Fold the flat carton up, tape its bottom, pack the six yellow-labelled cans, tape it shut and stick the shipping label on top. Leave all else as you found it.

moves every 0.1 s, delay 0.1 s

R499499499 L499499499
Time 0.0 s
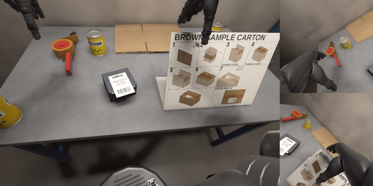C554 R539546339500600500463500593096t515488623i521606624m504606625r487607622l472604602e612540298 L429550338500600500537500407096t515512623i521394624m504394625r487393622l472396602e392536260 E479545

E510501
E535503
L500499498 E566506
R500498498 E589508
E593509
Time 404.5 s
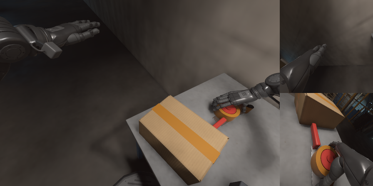C550 R612642337498600499400498509096t515474615i521620616m504621616r487621612l472618592e620578268 L450564350520588543463547420028t555396574i527357597m504350606r482356598l460377585e375576274 E505547

R499466499
R499456499e510481493
R500449499e509478495
R500445499e508478496
R499445499e505480498
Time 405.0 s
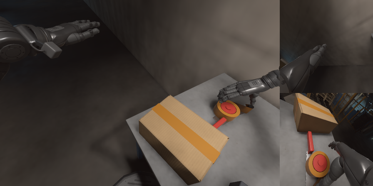C550 R612621338498600500400498509096t515474615i521620616m504621616r487621612l472618592e624569265 L450564350520588543463547420028t555396574i527357597m504350606r482356598l460377585e375576275 E505547

R499445499
R500448499
R500466499
R500485499
hold
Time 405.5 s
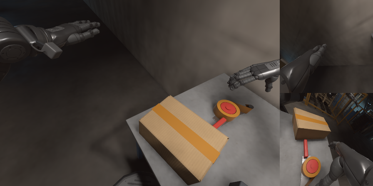C550 R613602338498600499400498509096t515474615i521620616m504621616r487621612l472618592e625563265 L450564350520588543463547420028t555396574i527357597m504350606r482356598l460377585e375576275 E505547

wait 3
R499499499
Rt500501501i500498502m500499501r500498501
Rt502505504i501494505m501496503r500476506l500493505
Rt502509506i502491506m502491506r500437494l503461515
Rt499512507i502490506m502488507r502425467l506430498
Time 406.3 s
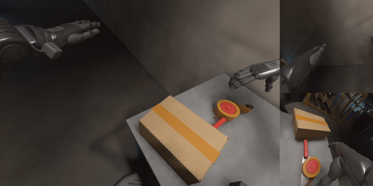C550 R612602338498600499400498509096t516478618i522615620m505617619r487594618l472606600e625563265 L450564350520588543463547420028t555396574i527357597m504350606r482356598l460377585e375576274 E505547

Rt500510505i502491505m502490506r503446450l507431466
Rt499506503i501494503r502480460l505460458
Rm500497501r501497485l502490471
Rr500500498l501500490
Rr500500498l501500497
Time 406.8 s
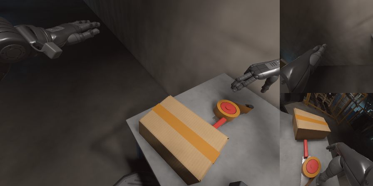C550 R612602338498600499400498509096t515488623i524606624m506607625r490541569l479539564e625563265 L450564350520588543463547420028t555396574i527357597m504350606r482356598l460377585e375576274 E505547

Rr500500498l500500498 B499504494
Rr500500498l500500498 B496512484
Rr500500498l500500498 B494521471
B491529459
Rl500500499 B490537448
